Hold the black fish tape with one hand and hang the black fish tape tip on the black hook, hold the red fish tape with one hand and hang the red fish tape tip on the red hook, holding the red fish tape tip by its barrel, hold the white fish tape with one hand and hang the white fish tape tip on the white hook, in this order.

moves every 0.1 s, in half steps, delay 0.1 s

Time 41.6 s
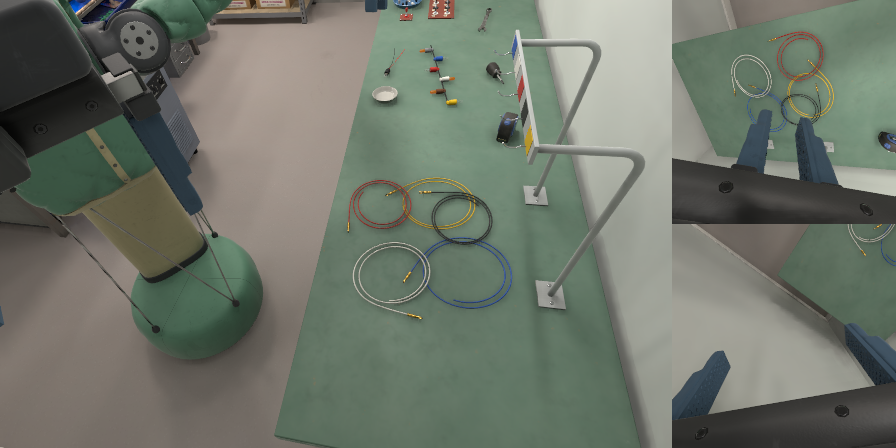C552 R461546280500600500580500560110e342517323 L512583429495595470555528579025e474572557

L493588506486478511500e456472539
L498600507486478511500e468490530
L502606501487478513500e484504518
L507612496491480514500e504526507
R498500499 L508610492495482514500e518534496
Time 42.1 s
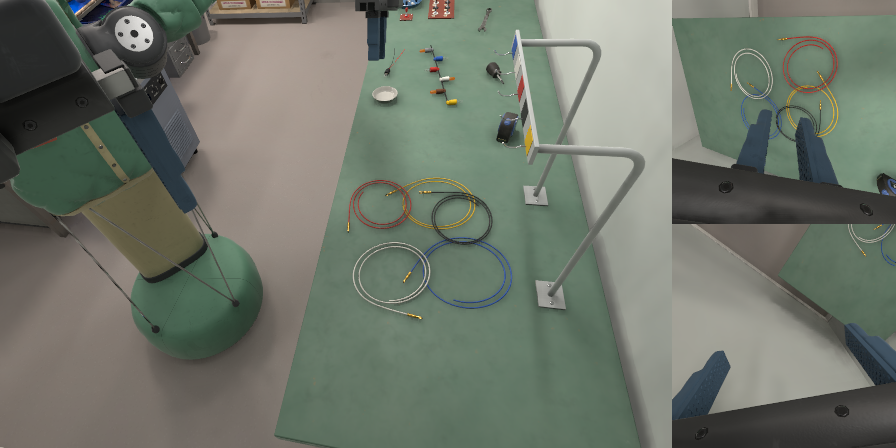C552 R460545280500600500580500560110e342517323 L512609430492590457536542583025e463567567

L509608487497484513500
L511604487501488514500
R492494502 L515600484506490515500
L520604481510490514500
L527602477514492515500
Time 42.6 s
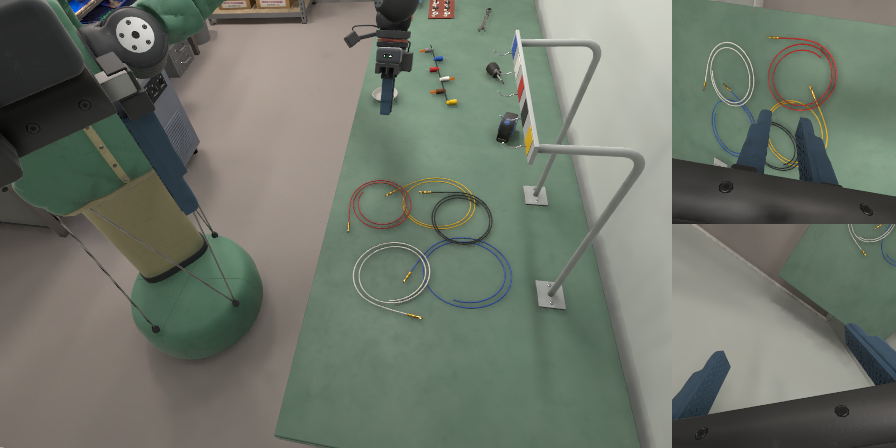C552 R460546280500600500580500560110e342517323 L516639426485589457519545587025e468574564

L533602476518496514500
L537598473524498515500
L541590472530498513500
L543584473534498512500
L546572479535500510500
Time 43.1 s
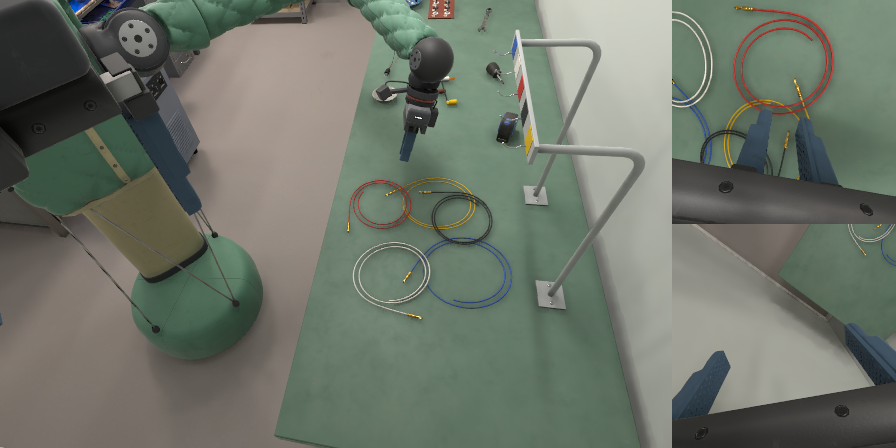C552 R460546280500600500580500560110e342517323 L527666419473593475510528595025e485601549

L547562481537500508500e544644385
L543548483536500506500e535612389
L533530490530500503500e526572410
L516514496517502502500e515546441
R495496503 Le507524470
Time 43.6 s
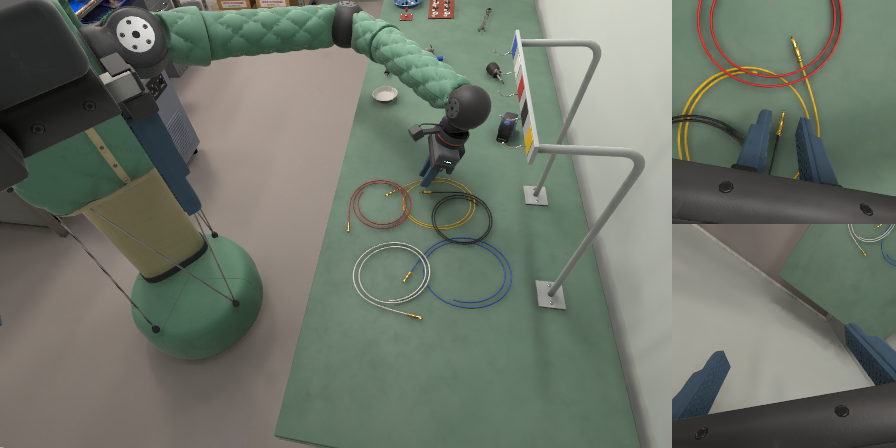C552 R460546280500600500580500560110e342516323 L538680415466594502509501600025e494631526

L499494502
hold
hold
R498500499 L498496500
L499494502
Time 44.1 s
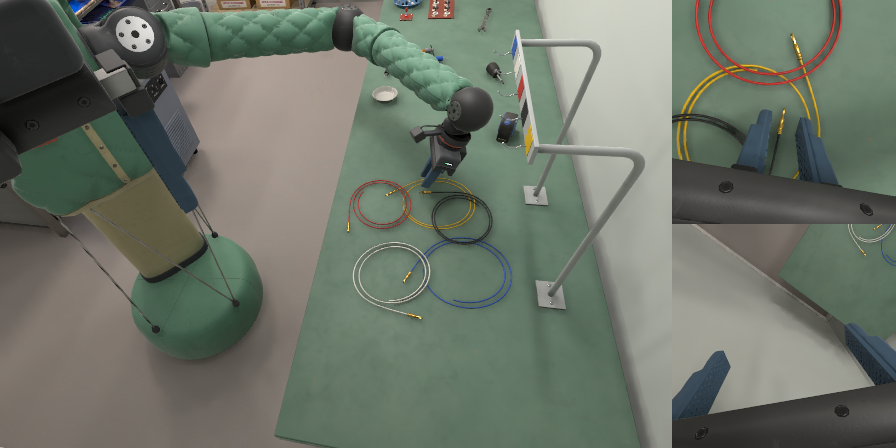C552 R460545280500600500580500560110e342516323 L538680415466594504510500600025e495632524

R494498501 L497492505
hold
hold
hold
L498500500
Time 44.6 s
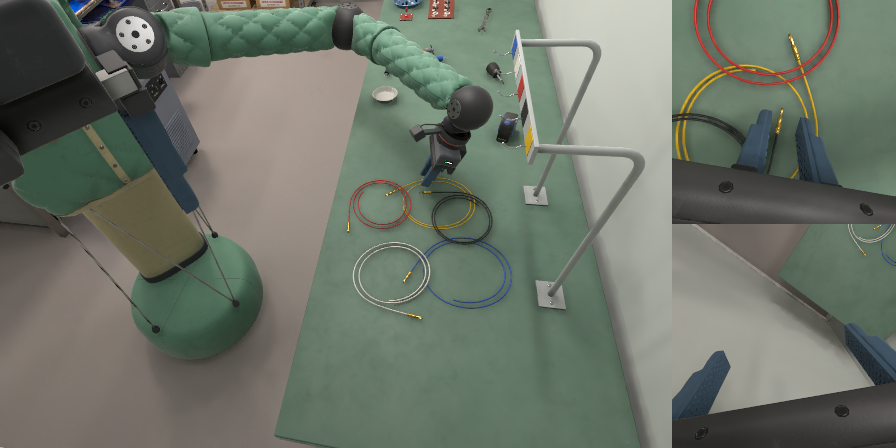C552 R460545280500600500580500560110e342516323 L538680415466594503510500600025e495632524

L500508500500498500500
R496498501 L502518500
L504526499500498500500
L504530499500498498500
L502524500500498498500
